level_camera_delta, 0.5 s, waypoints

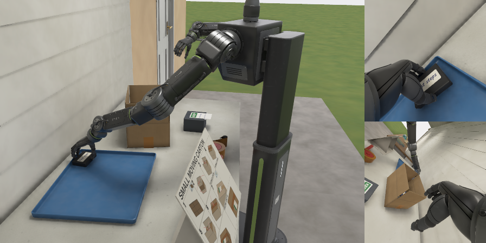R 7 393 1860, -32 93 -20, -46 -34 -82, 70, tips 13 -2 104, 17 80 105, 4 81 105, -10 82 102, -23 82 89. L -415 718 1265, -5 100 0, 97 5 -23, 65, tips 13 -10 105, 18 -84 105, 3 -91 103, -10 -83 102, -23 -82 89. Base. Camera 746, 1 40 92, 100 -1 0

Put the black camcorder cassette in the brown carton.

R496500498501500500500t500500500i500500500m500500500r499501500l500501500 L500440500500501494481t501478496i499516500m500509503r500503501l500503501 B500500500
